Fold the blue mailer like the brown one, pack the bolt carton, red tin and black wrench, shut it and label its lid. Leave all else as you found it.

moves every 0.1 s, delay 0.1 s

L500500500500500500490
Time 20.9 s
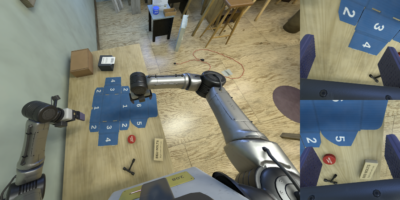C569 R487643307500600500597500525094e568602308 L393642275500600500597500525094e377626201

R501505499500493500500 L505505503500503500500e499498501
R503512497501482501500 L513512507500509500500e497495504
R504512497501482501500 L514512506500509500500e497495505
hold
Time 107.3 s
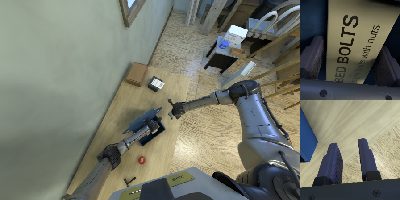C569 R547705294500600500583500556026e607603296 L503735272500600500555500417072e445654226

R483502475500507500500 L500471499
R470504458500511500512 L495455497e476497500
R463505447500513500500 L490445492e469496499
R460505444500515500510 L479451482
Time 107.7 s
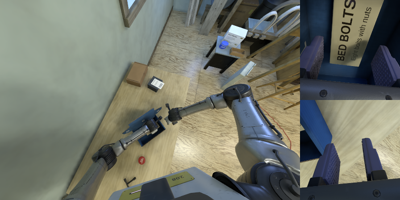C569 R538706282500600500589500545038e604610294 L502721271500600500555500417072e439654225

R460505441500515500500e468539487 L465467469
R459505441500515500507e464540483 L454484459
R458505441500516500500e463541478 L450492455
R459505442500516500507e462541472 L450496455
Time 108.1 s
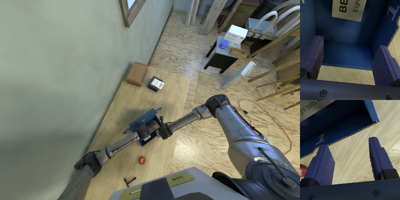C569 R521708257500600500597500524052e591626288 L487708258501600501555500417072e420652217

R460505442500515500500e461539467 L450497455
R460505442500515500507e460536463 L451497455
R460505442500515501500e460533459 L451497456
R460505442500515501507e460530455 L453497458
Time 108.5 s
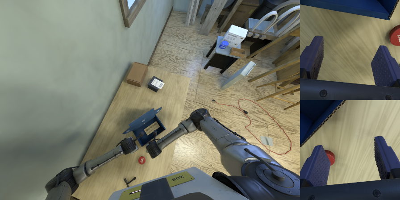C569 R503711232500600500600500501066e573643275 L465707238500600501555500416072e398645200

R460506442500515500500e459526450 L457497462
R462508445500514500506e462521450 L465497468
R467511451500513500500e466515453 L473498475
R474512461500511500500e473509459 L483499484
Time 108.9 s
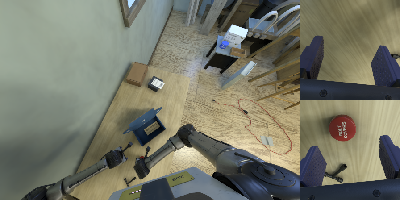C569 R486714208500600500598500479079e556654254 L448705223500600500555500416072e382632186

R479511470500508500500e479505467 L492500493
R487509480500505501500e486503479
R495504492e495501491
R500501499500500500503e500500498
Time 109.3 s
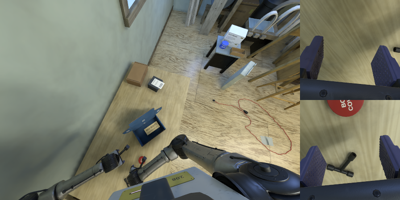C569 R478718196500600500595500469079e546657240 L444705220500600500555500416072e379627183

hold
hold
hold
hold
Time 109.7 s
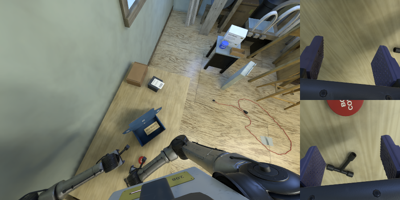C569 R478718196500600500595500469082e546657239 L444705220500600500555500416072e379627183

hold
hold
R503508511
R507518522500500500497
R511529531
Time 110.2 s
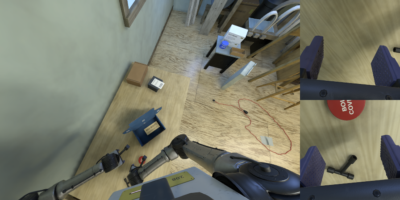C569 R479721199500600500595500469082e546657240 L444705220500600500555500416072e379627183

R511535530e508498513
R507532519
R502524508500500500497
R499513500
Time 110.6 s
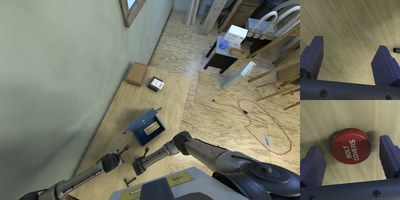C569 R482734209500600500595500469076e550657244 L445705220500600500555500416072e379628183

hold
R500500500
hold
hold
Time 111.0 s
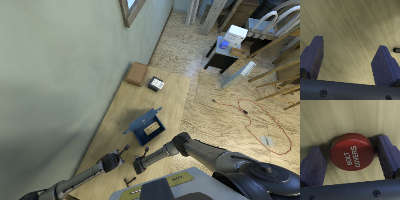C569 R482736209500600500595500469076e549657243 L445705220500600500555500416072e379628183

hold
R500500500500500500497
hold
hold
R500500500500500500497
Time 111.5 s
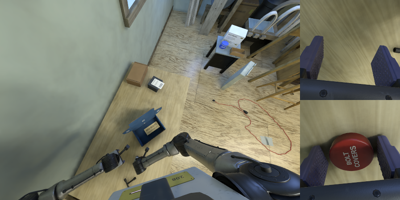C569 R482736209500600500595500469073e549657243 L445705220500600500555500416072e379628183

hold
R500500500500500500497
hold
R500499500500500500497
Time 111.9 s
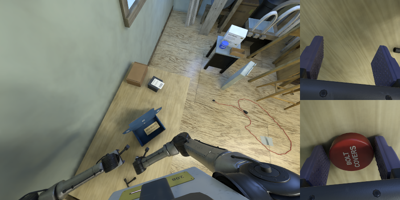C569 R482736209500600500595500469067e549657243 L445705220500600500555500416072e379628183

hold
R500500500500500500497
hold
R500500500500500500497
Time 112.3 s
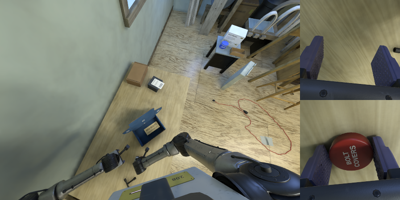C569 R482736209500600500595500469061e549657243 L445705220500600500555500416072e379628183

hold
R500500500500500500497
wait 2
R500494500500500502497
R499482500499500505500
